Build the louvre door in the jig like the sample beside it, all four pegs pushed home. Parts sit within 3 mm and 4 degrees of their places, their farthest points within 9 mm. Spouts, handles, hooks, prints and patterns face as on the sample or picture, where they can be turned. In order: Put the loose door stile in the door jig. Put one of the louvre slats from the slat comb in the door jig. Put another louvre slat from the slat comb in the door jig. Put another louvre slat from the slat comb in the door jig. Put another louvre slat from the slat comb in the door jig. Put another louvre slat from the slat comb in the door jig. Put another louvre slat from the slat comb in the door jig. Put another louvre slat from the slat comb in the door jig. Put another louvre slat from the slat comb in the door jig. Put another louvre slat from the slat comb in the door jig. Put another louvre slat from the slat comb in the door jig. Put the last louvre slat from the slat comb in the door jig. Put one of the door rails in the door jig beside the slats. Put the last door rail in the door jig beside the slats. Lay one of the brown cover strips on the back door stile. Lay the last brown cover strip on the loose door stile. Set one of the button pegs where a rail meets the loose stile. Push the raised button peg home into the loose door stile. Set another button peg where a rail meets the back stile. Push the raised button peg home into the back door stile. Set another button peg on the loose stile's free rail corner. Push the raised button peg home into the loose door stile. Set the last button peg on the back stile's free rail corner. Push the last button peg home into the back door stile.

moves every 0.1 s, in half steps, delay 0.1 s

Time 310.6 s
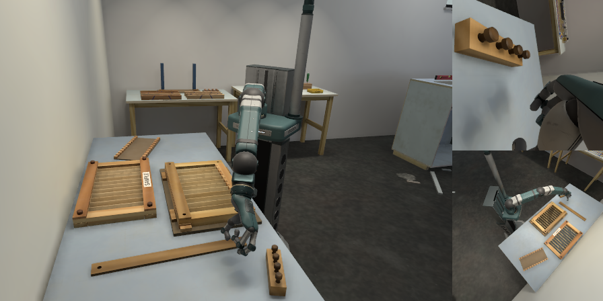C522 R492634418449583476543500410031t516515607i516578608m506544574e523560536

B503500443
R502498501 B503500454
R503498500 B502500468
B501500483
R503500500
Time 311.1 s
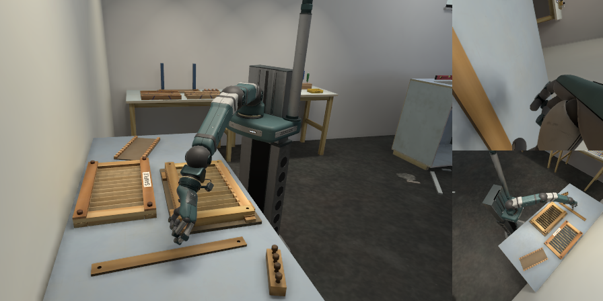C522 R466634425447583483531500405031t516515607i516578608m506544574e508560540

hold
hold
hold
R501516498
R504534498
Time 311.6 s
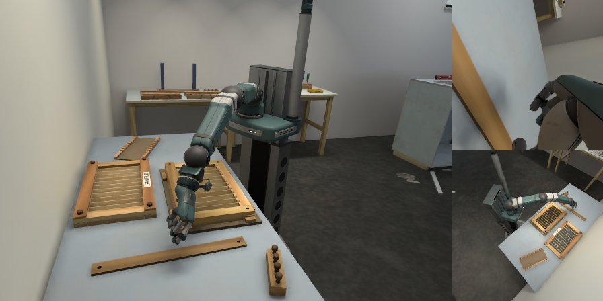C522 R467636425447583482532500405031t516515607i516578608m506544574e508561540

R502556497
R501564496500500500500
R501560498
R503548500
R499536502
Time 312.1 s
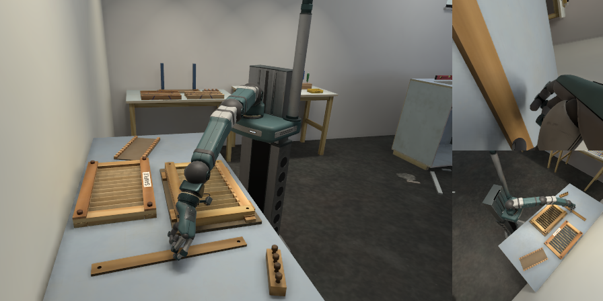C522 R467650424447583483532500405031t516515607i516578608m506544574e508575539

R499528502
R497516500
hold
hold
Rt501504500i500495500
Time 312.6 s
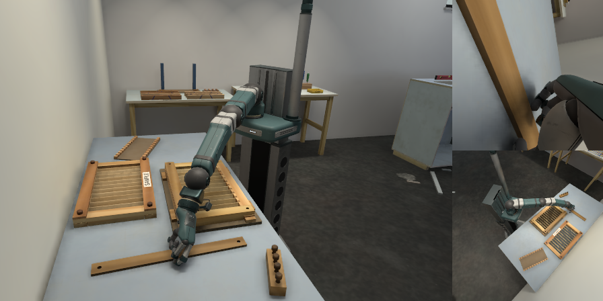C522 R467652424447583482532500405030t516516607i516578608m506544574e508579540

Rt501505499
Ri500495500
Rt501504500i501495500
Ri501495500
Rt500499500i500498500
Rt500502499i500497499m500500499
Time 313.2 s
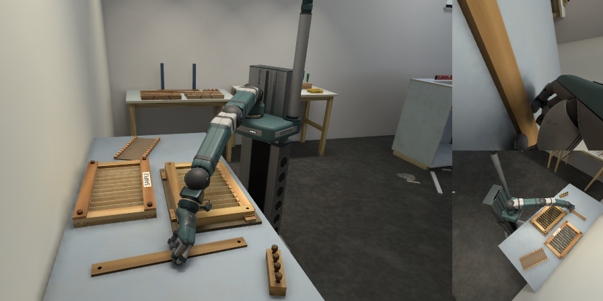C522 R467652424447583482532500405023t516520606i517573607m506544574e508579540

Rt500506498i501493497m500500497
Rt501511497i502489496
Rt501509498m500500497
R500502503t501511498i502488497m500500497
R499492502m500500497
R500478500m500500497
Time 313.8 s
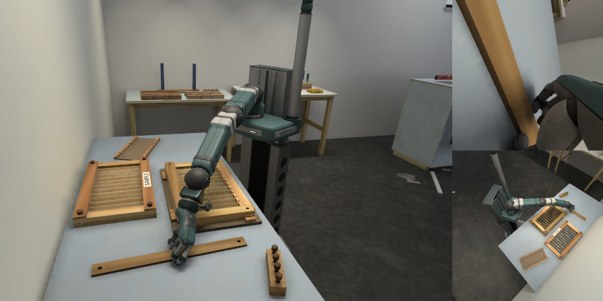C522 R467652424447583482532500405022t516521607i517572607m506544569e508578539

R500456500t501509497i501490497m500500497
R502438501t501506498i501494498m500500497
R500430500t500505498i500495498m500500497
R500434500t500507498i501494498m500500497
R500448500t500508497i501492497m500501498
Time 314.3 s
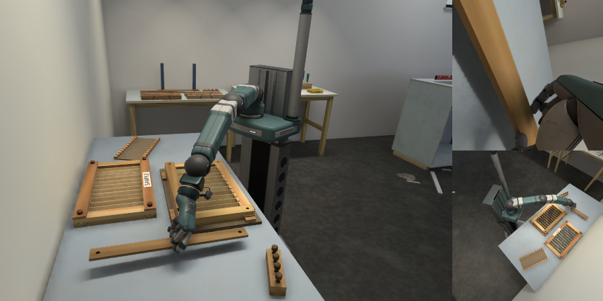C522 R467638424447583482532500405022t517521607i517572607m506544564e508564539

R499464502t500509497i501491497
R499484502t500510497i501490497
Rt501511496i502489496
hold
hold
